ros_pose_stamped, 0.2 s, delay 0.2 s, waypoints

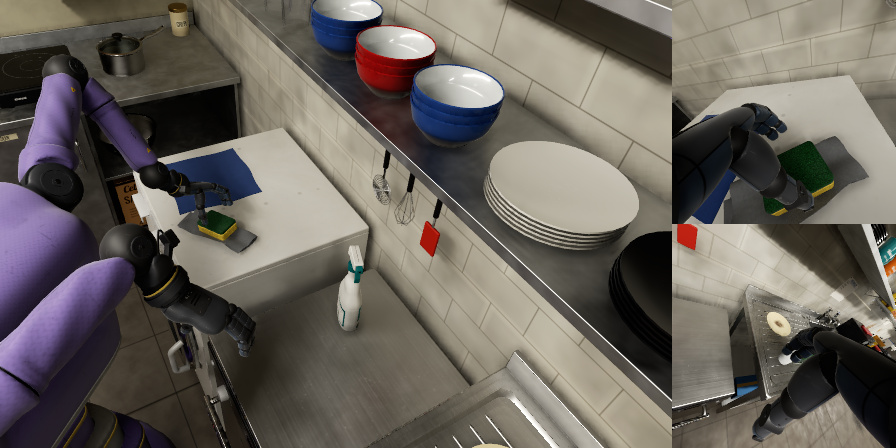R 504 53 494, 0 0 -100, 100 0 0, 83, tips 17 -11 104, 26 92 107, 7 92 107. L 228 589 214, 43 -11 -89, -26 -97 -1, 80, tips 16 7 105, 26 -88 107, 7 -88 107. Camera 754 -340 1167, -14 71 -69, 96 26 7
right_pose: {position: {x: 0.5041, y: 0.0530, z: 0.4941}, orientation: {x: 0.707, y: 0.707, z: -0.002, w: 0.001}}
right_gripper: {position: 0.0826}
right_thumb: {thumb_x: 0.0167, thumb_y: -0.0108, thumb_z: 0.1042}
right_index: {index_x: 0.0263, index_y: 0.0918, index_z: 0.1066}
right_middle: {middle_x: 0.0072, middle_y: 0.0918, middle_z: 0.1066}
left_pose: {position: {x: 0.2275, y: 0.5893, z: 0.2140}, orientation: {x: 0.965, y: -0.130, z: 0.228, w: 0.025}}
left_gripper: {position: 0.0797}
left_thumb: {thumb_x: 0.0164, thumb_y: 0.0073, thumb_z: 0.1049}
left_index: {index_x: 0.0263, index_y: -0.0880, index_z: 0.1065}
left_middle: {middle_x: 0.0072, middle_y: -0.0880, middle_z: 0.1065}

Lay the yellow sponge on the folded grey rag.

right_pose: {position: {x: 0.5048, y: 0.0531, z: 0.4938}, orientation: {x: 0.707, y: 0.707, z: -0.001, w: 0.000}}
left_pose: {position: {x: 0.1870, y: 0.5960, z: 0.2773}, orientation: {x: 0.955, y: -0.233, z: 0.179, w: 0.037}}
left_gripper: {position: 0.0800}
left_thumb: {thumb_x: 0.0165, thumb_y: 0.0073, thumb_z: 0.1049}
left_index: {index_x: 0.0263, index_y: -0.0881, index_z: 0.1065}
left_middle: {middle_x: 0.0072, middle_y: -0.0881, middle_z: 0.1065}
